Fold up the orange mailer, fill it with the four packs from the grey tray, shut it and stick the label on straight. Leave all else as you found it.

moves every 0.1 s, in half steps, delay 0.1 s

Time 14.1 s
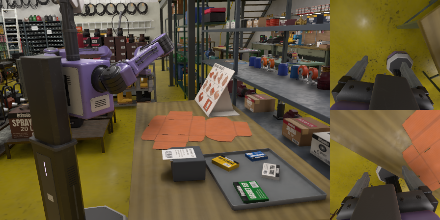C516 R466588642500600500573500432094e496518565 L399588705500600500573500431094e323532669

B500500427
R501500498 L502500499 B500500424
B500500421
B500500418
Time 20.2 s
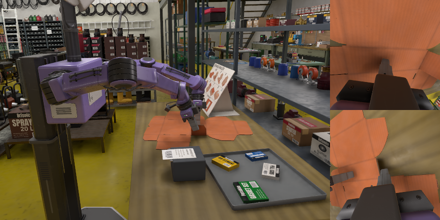C516 R532613539537591519485526405000e464534465 L538624581496597475485475404000e472550638

R516520569e520516589 L499512498
R514538560498500499500e515528563
R510550546507500498500e511536534
R507552533509500498500
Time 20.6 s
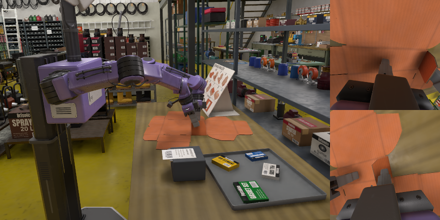C516 R534614550536593509485516402000e468535481 L538624581496597475485474405000e472550637

R505546520509500498500
R505538512
R503524505
R503518503 L499514498
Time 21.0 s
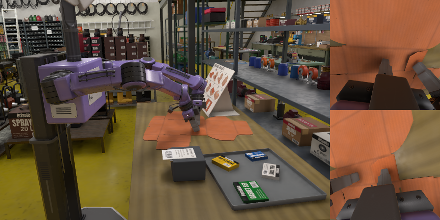C516 R535621555537592514485521403000e469540484 L538624581496597475485475404000e472550637

hold
hold
L501484517502496501500
L504456538506492500500
L506440566513490499500
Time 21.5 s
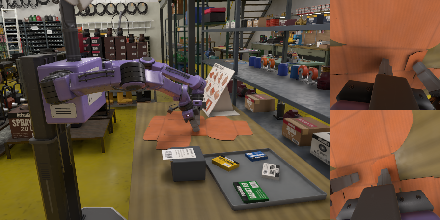C516 R535621555537592514485521403000e469540484 L538623581497597475485475404000e472550638

L508438583515492500500e479464538
L506454602518496501500e479474538
L507466614521498500500e476480541
L509476623521500500500e477480537
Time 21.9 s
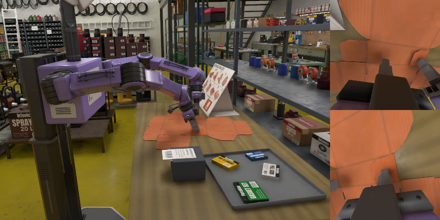C516 R535621555537592514485521403000e469540484 L539613594499599483490483402000e468543644

L508482625521500500500e475484537
L509494621519500499500e478494533
L511508613517500499500
L511536584
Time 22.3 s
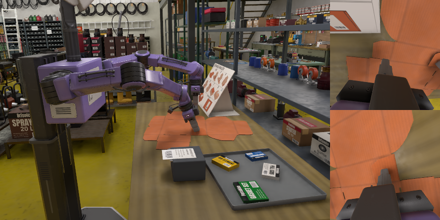C516 R535621555537592514485521403000e469540484 L539609614500600495490495401000e464541651

L512560553506500500500
L509572526
L509570511
L505558504
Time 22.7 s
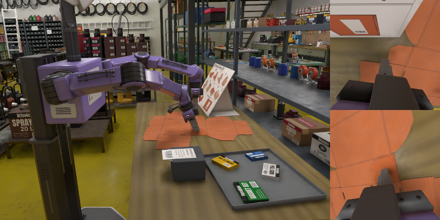C516 R535621555537592514485521403000e469540484 L541617626500600500490500401000e463544652

L504544501
L504526501
hold
hold
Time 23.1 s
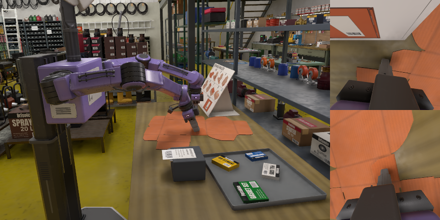C516 R535621555537592514485521403000e469540484 L541624626500600500490500401000e464547651

hold
hold
hold
L504506501
L506508500
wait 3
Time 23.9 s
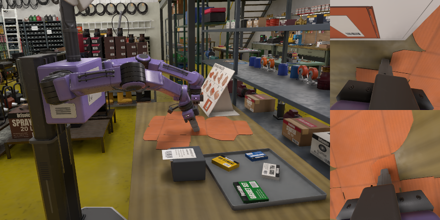C516 R535621555537592514485521403000e469540484 L541625626500600500490500401000e465547651

L505508495
L503508488e499510502
L501506484e499506502
L501504484
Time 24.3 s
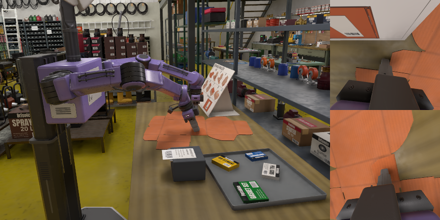C516 R535621555537592514485521403000e469540484 L541625626500600500490500401000e465547651

L501498488497500497500
L503490488491500493500
L506484487483500487500
L509480484475498478500
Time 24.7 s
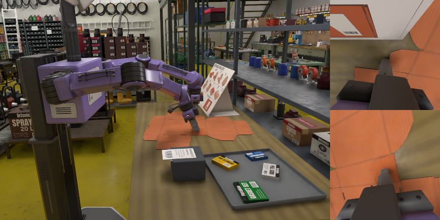C516 R535621555537592514485521403000e469540484 L541624625503600499490499401000e464547652

L512480480468498472500
L514478479463496469500
L513478475461494470500
L512476466460494474500
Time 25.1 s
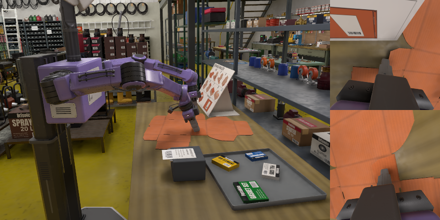C516 R535621555537592514485520403000e469540484 L542620624518597483490484402000e457547660

L509476455466494480500
L504476441475496487500
L502480428492498491500
L500490421507500496500e517490484
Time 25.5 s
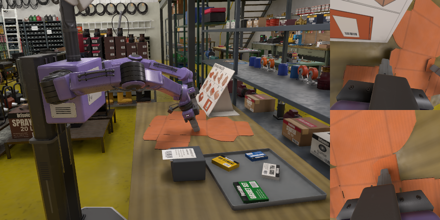C516 R535621555538592513485520403000e469540484 L543614618530590468490469405000e451547667

L501484430522500496500
L501486432528500496500
L499504429521500498500
L499524431
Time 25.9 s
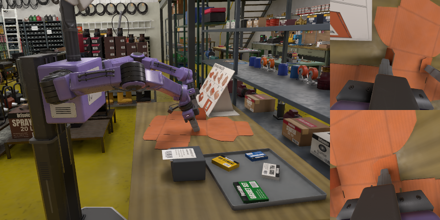C516 R535621555538592514485521403000e469540484 L542612605532592479489481402000e455544662

L499542444500500500500
L500550456494500500500
L500550471491500502500e512524489
L502544480491500502500e505526495
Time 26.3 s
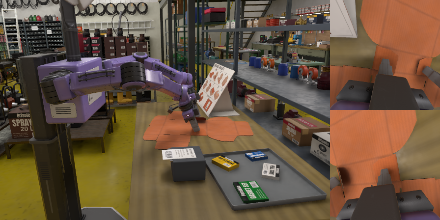C516 R535621555537592514485521403000e469540484 L542618596533592480490482402000e460544657

L501530488
hold
L501514498
hold
hold
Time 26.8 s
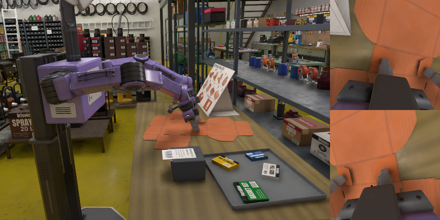C516 R535621555538592514485521403000e469540484 L541621594533592477490480403000e461547656

R509502513500498506500
R509484519501496511500
R493464517501492517500
R464448502500486523500e496484478
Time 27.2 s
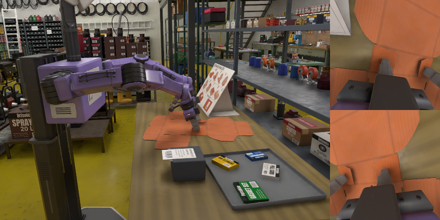C516 R536620557534593514485520403000e470541486 L541621594533592477490479403000e461547656

R427446487493468523500e492472456
R399458484488448521500e488470447
R385468486483432516500e489474451
R381478493480424511500e489478459
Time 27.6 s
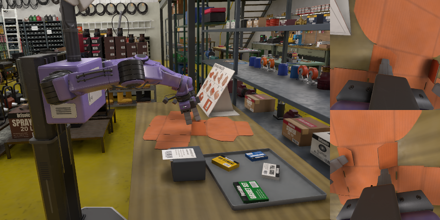C516 R523612555519597516503515401000e468537480 L541621594533592477490479403000e461547656

R386486507481418507500e494492476
R390496521484412506500 L501510496
R395502533486410506500 L503498490500506506500
R398504538486412504500e505506520 L501480484502510513500
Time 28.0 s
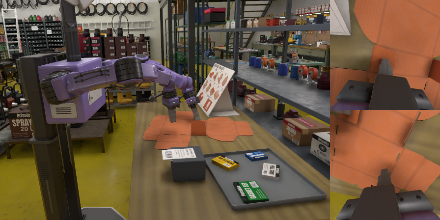C516 R503609557509599512549506413000e467535475 L541621594532592477490479403000e461547656

R399506540487412502500e506508529 L479462488502514523500
R399506542487414502500e507512533 L451450490500514535500
R403512547489422501500 L423466472493514548500
R407522555489432501500 L413486442484516556500
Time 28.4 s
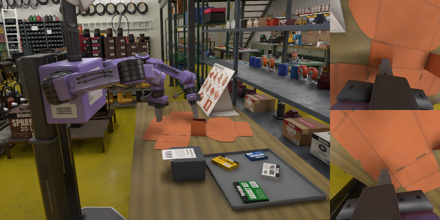C516 R486610564502600507586502448000e468536479 L537616592516596476486478403000e462545654

R414534561489444501500e506518573 L412506421477518558500
R422544561491452502500e505528578 L420518421478516554500
R442552550494466500500e503534561 L445536445483512537500
R462556531496480501500e502534544 L469552470492506521500
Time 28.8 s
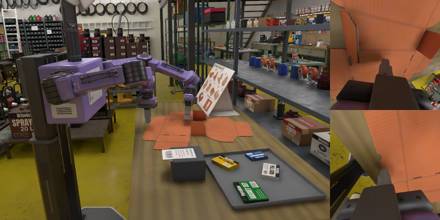C516 R472616574500600501598500480000e469539491 L523617580483592465486463408000e466546649

R482552513e502530523 L489556488
R493542504500496500500e502526509 L497550495499500504500
R499526502 L501532498
L498528499
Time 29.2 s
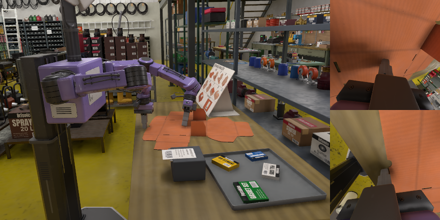C516 R468624577500600500599500486000e469544497 L520623577478590462487459410000e468550645

hold
hold
R514506494500502500500
R522504490502502501500
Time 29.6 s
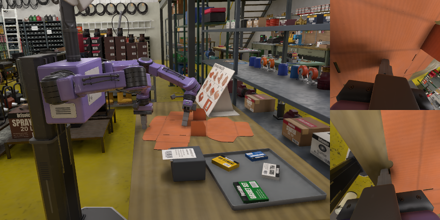C516 R468625577500600500599500486000e470545497 L520623577478590462487459410000e468551646

R524502488512502493500
R522498490523500486500
R517494492530498475500
R517492492532498468500e500496435
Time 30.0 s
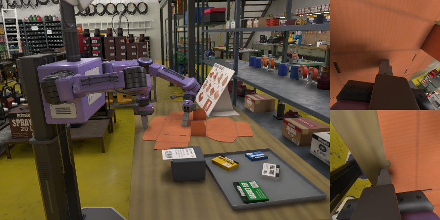C516 R469624576505600509599497486000e470545492 L520623577479590462487459410000e468551646

R518488495531496463500e497498443
R518484497526496460500e497496458
R521478498518496457500
R526472497510496457500
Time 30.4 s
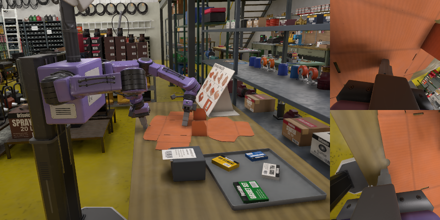C516 R470622575525593526597478486000e470545483 L521623577479590462487459410000e468551646

R532464497503498461500
R541458495499500468500
R552454494
R562458493497502489500e495480488
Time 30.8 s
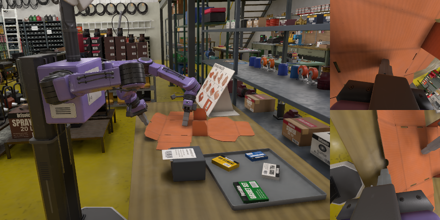C516 R472616575542586528591460487000e469540483 L521623577479590462487459410000e468551646

R576464490492504500500
R588476490487508509500
R595490487485508517500
R596502486487508517500e502512501
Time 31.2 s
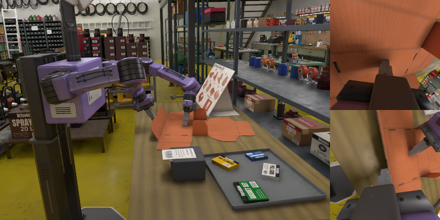C516 R483610573542588523591461487000e468536481 L521623577479590462487459410000e468551646

R594518485e504526499
R587534485e505536495
R570544487498502501500e506536502
R547542488497502503500
